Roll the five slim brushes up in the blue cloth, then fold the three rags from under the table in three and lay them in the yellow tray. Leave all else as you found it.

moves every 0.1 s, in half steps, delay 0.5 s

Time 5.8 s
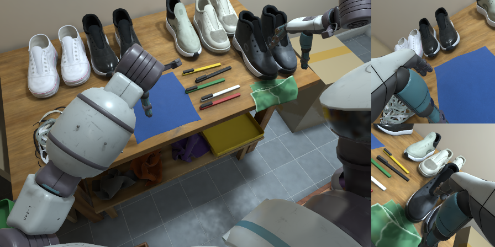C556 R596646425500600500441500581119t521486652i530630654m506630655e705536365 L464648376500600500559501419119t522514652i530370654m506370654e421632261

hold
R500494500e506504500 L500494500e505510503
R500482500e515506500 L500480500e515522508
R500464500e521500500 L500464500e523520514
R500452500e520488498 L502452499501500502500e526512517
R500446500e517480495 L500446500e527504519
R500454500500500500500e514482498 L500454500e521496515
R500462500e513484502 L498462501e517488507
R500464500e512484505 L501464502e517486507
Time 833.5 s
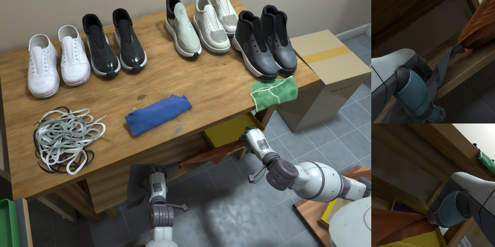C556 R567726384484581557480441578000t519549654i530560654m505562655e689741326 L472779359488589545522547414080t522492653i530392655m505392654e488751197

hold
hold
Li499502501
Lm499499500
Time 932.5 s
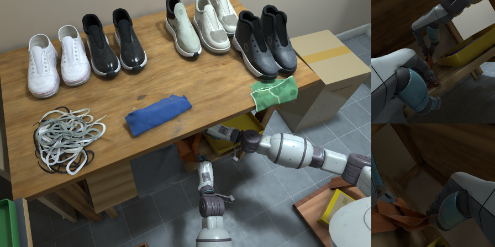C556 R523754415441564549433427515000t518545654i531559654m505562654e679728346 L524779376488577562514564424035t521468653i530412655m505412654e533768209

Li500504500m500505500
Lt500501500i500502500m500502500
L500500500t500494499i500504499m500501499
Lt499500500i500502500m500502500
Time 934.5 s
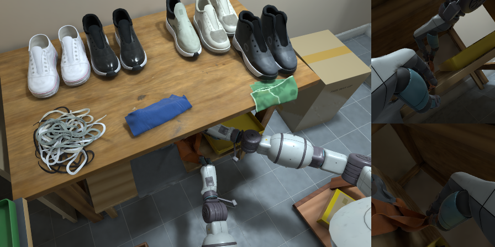C556 R523754415441564549433427515000t518545654i531559654m505562654e679728346 L527779375486569571512572432025t521464653i530419654m505418655e543768205

Li500501500m500502499
L500502500500500500500t500497500i500505500m500501499
L501500502502500499500m500501500
L501498502504500499500i500505500
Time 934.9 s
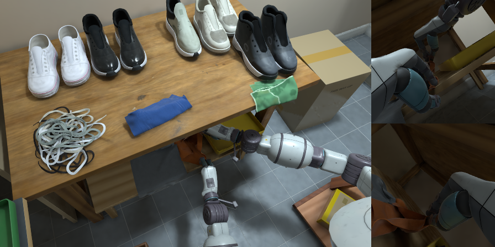C556 R523754415441564549433427515000t518545654i531559654m505562654e679728346 L528779374486569571512572432024t521464653i530420654m506418655e544768204

L501496502t500497500i500506499m500499500
L501494502502500501500i500506500m500499500
L499494504504500501500t500497501i500506500
L499496504504500501500i500505500
L501494504504500501500t500497500i500506499
L501494502t500495500i500506500
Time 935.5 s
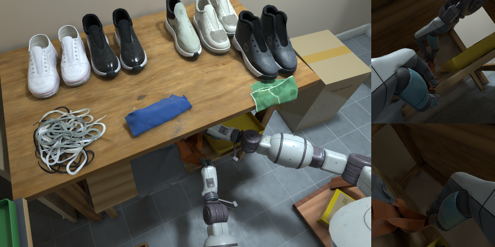C556 R523754415441564549433427515000t518545654i531559654m505562654e679728346 L528778374487568572513574433020t521461653i530423655m506419655e545768204

L499494502502500501500t500495500i500505500
L499496502502500501500t500495500i500505500
Lt500495500i500506499
Lt500494500
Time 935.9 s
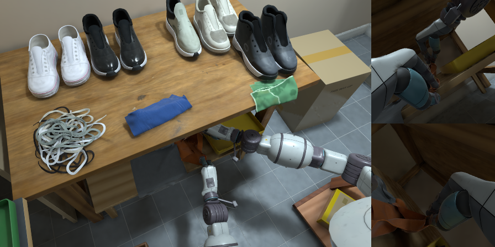C556 R523754415441564549433427515000t518545654i531559654m505562654e679728346 L528777375486566574512575435014t522458654i530429655m506418655e546768204

Lt500493499
Lt500492498i500507498m500503500
Lt501486495i499511496m500505499
Lt502480493i499515494m500507498
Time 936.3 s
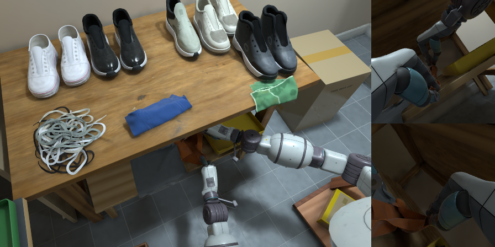C556 R523754415441564549433427515000t518545654i531559654m505562654e679728346 L528776376486564575512577437007t522454654i530434656m506418655e547768205

hold
Lt503486496i499512496m500501500
Lt504492498i499508497m500498501
hold
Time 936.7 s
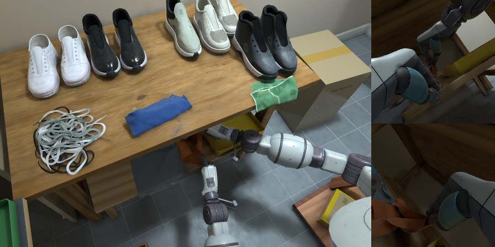C556 R523754415441564549433427515000t518545654i531559654m505562654e679728346 L528776376486564575512577437005t521453655i530435656m506419655e547768205

L498496499t504492498
L497486497
L493472492
L486460488t504492498
L484462488t504491497i499509497
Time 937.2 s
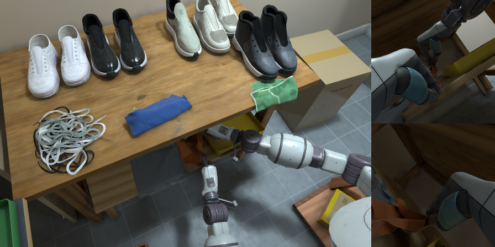C556 R523754415441564549433427515000t518545654i531559654m505562654e679728346 L528776376486564575512577437000t518451654i531436655m506424653e547768205

Lt504490497
Li499510497m500501500
hold
L500500500t504489497
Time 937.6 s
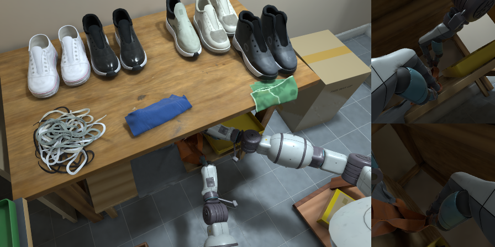C556 R522754415441564549433427515000t518545654i531559654m505562654e679728346 L527773375486564575512577437001t518450653i531436655m506423654e545768204

Li499509497
Li499510497
Lt505488496
Lt505488496i498510496
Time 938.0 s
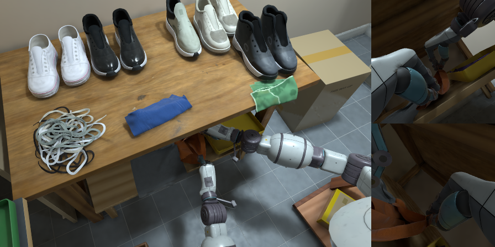C556 R523754415441564549433427515000t518545654i531559654m505562654e679728346 L525768373486564575512577437000t518450653i531436655m506423654e541768203

R499498498 L497496497t505488496m500501499e489498497
R500490492498502501500 L483478493
R499482484497506503500 L469458486498500499500t505487496i499511496
R500480479495508504500e507494504 L463448482
R500482479495508504500 L463448482496500499500i499512496
R499478484497506503500 L462448484
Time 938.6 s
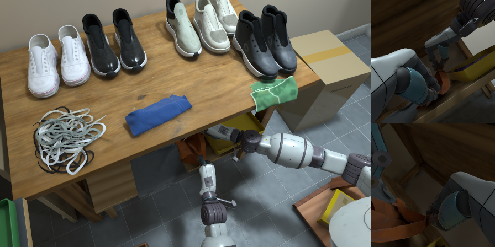C556 R523754415441564549433427515000t518545654i531559654m505562654e679728346 L525768373486564575512577437000t518450653i531436655m506424654e541768202

R498482480497506503500 L460450485498500499500t506486496
R491484478497508503500 L452462485i499512496
R482490474495510504500 L442472486
R475492472495510504500 L436478488t506485495
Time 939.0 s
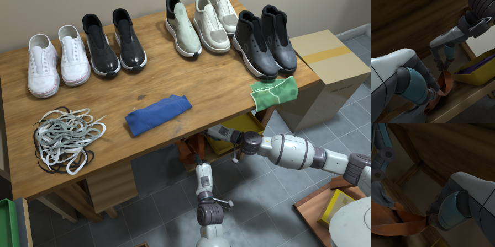C556 R522750411442564550436426519000t518545654i531559654m505562654e681727347 L519759370486565574512576436000t517449653i530436655m506425653e529766200

R475492472495510506500 L438478487i499513495m500501500
R478490475497510505500 L438476487t506485495
R477490473497510503500e473520487 L438476487
R477492473497512503500e472518490 L438476487t506484495
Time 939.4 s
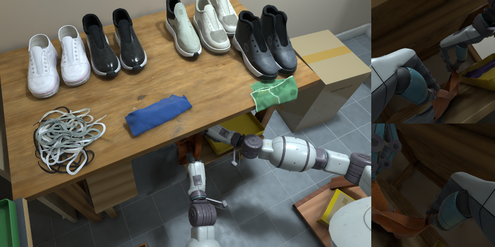C556 R521747407443564551439425525000t518545654i531559654m505562654e680729346 L509750367487567573513574434000t517449653i530436655m506425653e515763199

R475494472495510506500 L438480487i498514495
R471498471495510504500 L438492487
R464500471497508503500 L438500489
R462504470497508503500 L438504489t506483494
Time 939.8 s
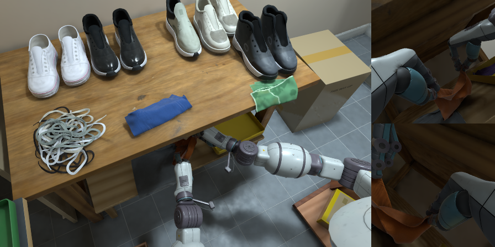C556 R517745402444564553443424531000t518545654i531559654m505562654e675733343 L497746365487567573513574434000t517449653i531436655m506425653e505759197

R464506469497508503500e454526478 L440506489i499515494
R462504470497510503500e454524478 L440506489
R462506470497510503500e451524477 L440504489m500501500
R462506470497508503500e452524473 L438506489t508482494
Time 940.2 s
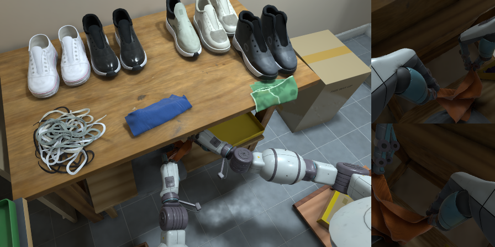C556 R511744397446564555447424538000t518545654i531559654m505562654e669737340 L484742362487567573513574434000t517449653i530436655m506426653e493752194

R462506470495508504500e452524473 L438506489
R462504470495508504500 L438506487
R467504472496508501500 L445504489
R480502483 L467502493
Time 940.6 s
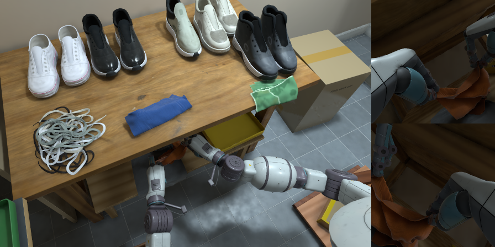C556 R502745390448564556452424543000t518545654i531559654m505562654e656744335 L470743360487567573513575435000t515449653i529438654m506426653e481744190

hold
hold
hold
hold
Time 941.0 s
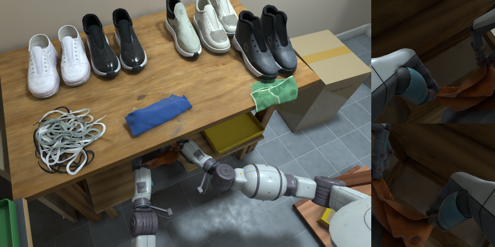C556 R495746384450565557456424548000t518545653i531559654m505562654e649748330 L458744358487567573512575435000t515449653i529438654m506426653e475739188

hold
hold
R502508493498500499500 L502508493496500501500
R506516486495500497500 L504518484494500500500
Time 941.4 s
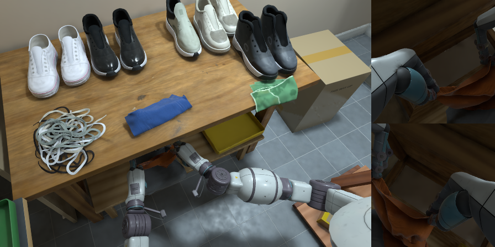C556 R493747382451566557457424550000t518546653i531559654m505562654e645750328 L454744357487567573513575435000t515449653i529438654m506426653e473736187

R512524476492500494500 L503528476493500498500
R514528471491500492500e513504494 L504534472491500498500
R514534469491500492500e512504492 L505540474491500498500
R512536471494500493500e512506490 L505544475491500498500
R511540474494500493500 L506546477491500498500
R512540476492500494500 L507544481491500498500
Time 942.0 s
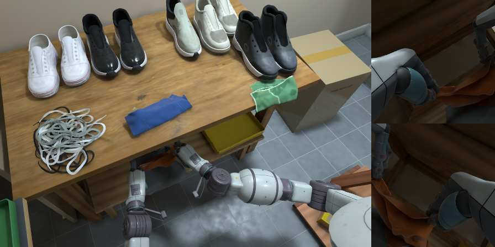C556 R493749380452568556456426551000t518546653i531559654m505562654e646750327 L454747355487569571513573432000t515449653i529438654m506426653e472735184

R509532481494500495500 L506534486493500498500
R507520488497500497500 L503524491493500498500
R502510493 L503514495
hold
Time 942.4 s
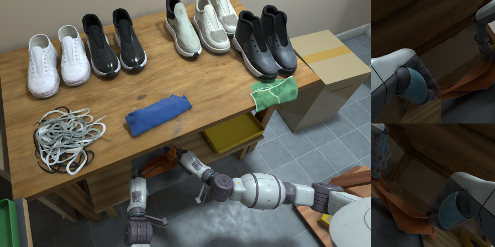C556 R496757373455573552452432555000t518546653i531559654m505562654e649752325 L455756349487573567513568428000t515449653i529438654m506426653e473734180

R500502500
hold
hold
hold
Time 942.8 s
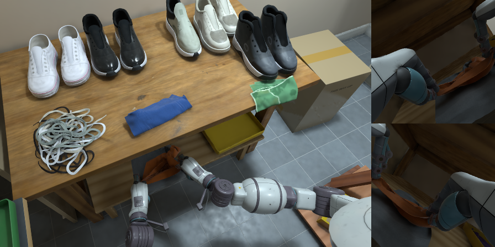C556 R498763370457576549450435558000t518546653i531559654m505562654e650753323 L456763346488577563514564425000t515449653i529438654m506426653e473733179

R500514500 L495514504
R498528501e499502496 L490530507
R498536499 L490540507
R499534498 L492536509
R501530498t505520494 L497530505
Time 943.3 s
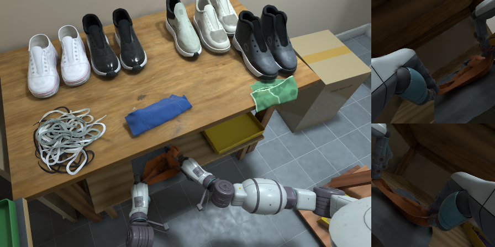C556 R498763370458576549450435558000t518546653i531559654m505562654e650753322 L456763346488577563514564424000t515449653i529438654m506426653e473733178

R501520502 L499522504
R496510507 L496512507
R494508514 L493504512
R492508521e489492514 L492504515
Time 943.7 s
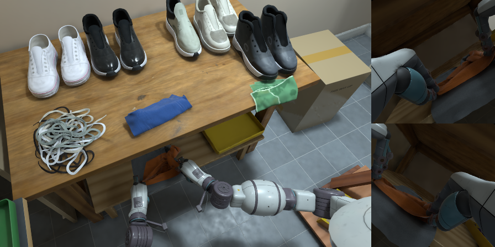C556 R498769370458576549450435558000t518546653i531559654m505562654e650754321 L455769348488577563514564424000t515449653i529438654m506426653e474734180

R490508524 L493504512
R492508521 L496504507
R493506517 L499502502
R497496511 L500492500
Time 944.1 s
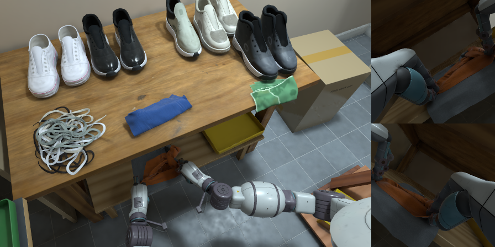C556 R497772371457576549450435558000t518546653i531559654m505562654e649755320 L454772350488577563514564425000t515449653i529438654m506426653e475736183

R501486502 L501480498
R509476483 L507472488
R516474468e516502497 L510474478
R513486475 L507486483
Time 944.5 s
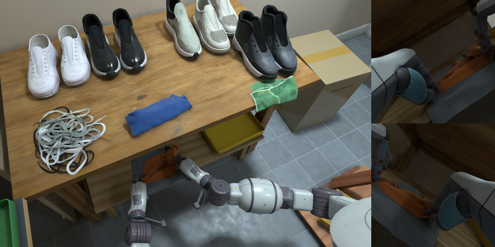C556 R496772374457576549450435558000t518546653i531559654m505562654e648753322 L453772351488577563514564425000t515449653i529438654m506426653e474736184

R505496490
L500502500
hold
hold
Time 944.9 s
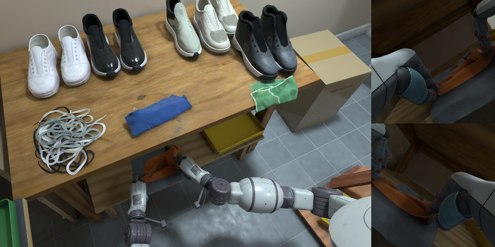C556 R497768371457576549450435558000t518546654i531559654m505562654e649753322 L454768349488577563514564424000t515449653i529438654m506426653e473735181

hold
hold
hold
hold
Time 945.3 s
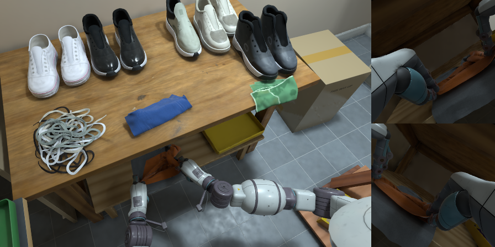C556 R498767370458576549450435558000t518546654i531559654m505562654e650753322 L454767348488577563514564425000t515449653i529438654m506426653e473734181

hold
hold
hold
R500512500494500495500 L501512502496500499500
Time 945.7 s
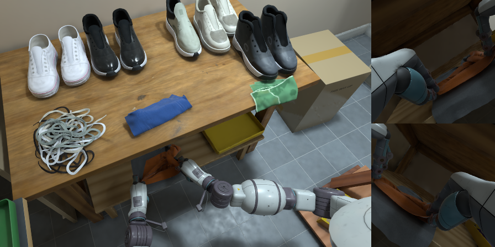C556 R498767370458576549450435558000t518546654i531559654m505562654e650753322 L454767348488577563514564425000t515449653i529438654m506426653e473734181

R499524498491500492500 L499524504489500499500
R498528499489500491500 L497528505487500498500e473482514
R499524498489500491500 L497522505487500498500e471480515
R500514500494500493500 L499512502e482486510
R501512502 L499506502496500499500
R497510509 L498506507
R493510519 L495506512
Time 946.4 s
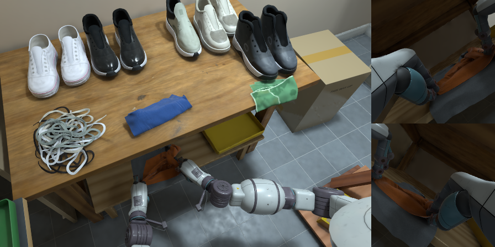C556 R498771370460580546448439560000t518546654i531559654m505562654e649753322 L454771348489580559514560422000t515449653i529438654m506426653e472734182

R491512526 L492506515
R489512526e489492514 L490506516
R490512524 L493506517
R492512523 L494506514
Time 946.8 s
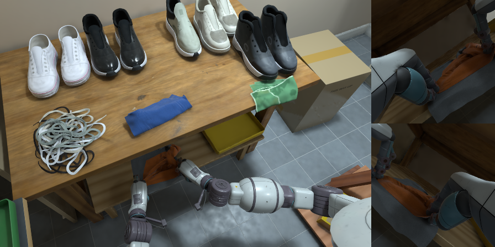C556 R497772370463582543446443562000t518547653i531560654m505563654e647752324 L454772349489583555515556419000t515449653i529438654m506426653e468730184

R496512516 L497506509
R498512509
hold
hold
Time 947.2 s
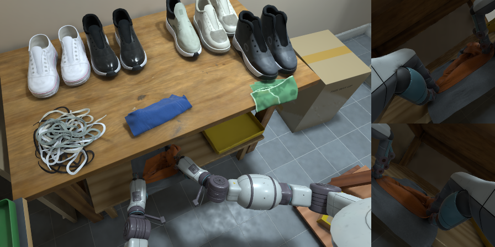C556 R495772374463583543446444562000t518547653i531560654m505563654e645751326 L453772352489583555515556418000t515449653i529438654m506426653e466730187

hold
hold
hold
hold
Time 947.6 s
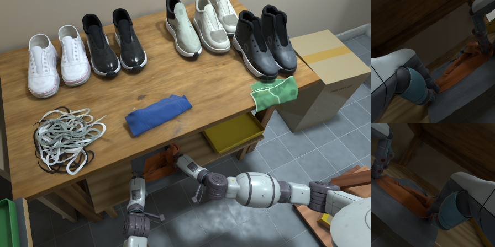C556 R495772376463583542446444562000t518547653i531560654m505563654e645750327 L452772353489583555515556418000t515449653i529438654m506426653e466730188

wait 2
R499508504 L500496500504500501500
L502488493509500502500
R501506504 L507492475518500503500
L512502457524500503500
L519514451524500503500
L519516459520498504500
L512522476511498503500
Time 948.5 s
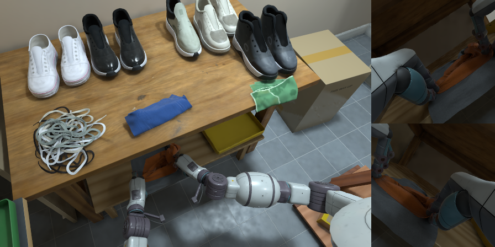C556 R495772376463583542446444563000t518547653i531560654m505563654e645750327 L452772353489582556515558420000t515449653i529438654m506426653e466731188

L505524490504500501500
L499522498
L500524500
hold
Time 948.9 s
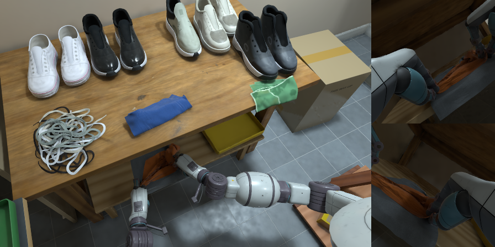C556 R495772376463583542446444563000t518547653i531560654m505563654e645750327 L455772345488572568513569429000t515449653i529438654m506426653e478737179

hold
L495510506500500500500
hold
hold
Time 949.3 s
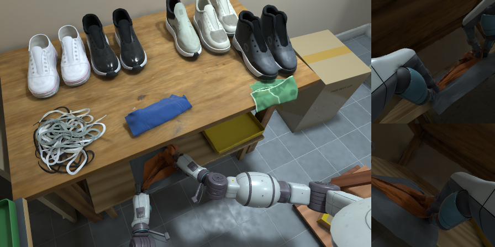C556 R495772376463583543446444562000t518547653i531560654m505563654e645750327 L456775342487569571513572432000t514448652i529438654m506426653e485741175

hold
hold
hold
hold
L496512507t508487496i501510497m500499500
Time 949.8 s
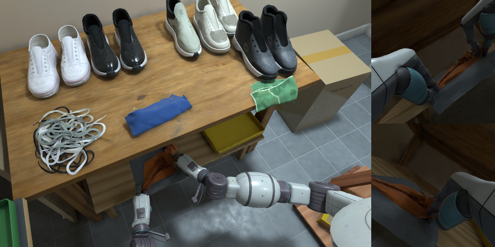C556 R495772376463583543446444562000t518547653i531560654m505563654e645750327 L456775342487569571513572432000t514448652i529438654m506426653e486741175

L496516507t507503500i501494501m500491501
L495518506502500499500t507524501i501476502m500482501
L495518506t506532501i500466500m500480501
L497518503502500501500t504530500i500468497
L500508500504500501500t501514500i500480497
L501508496504500501500i500494499
L501508496504500501500i500501500
L501508496507500502500t500499500i500503501
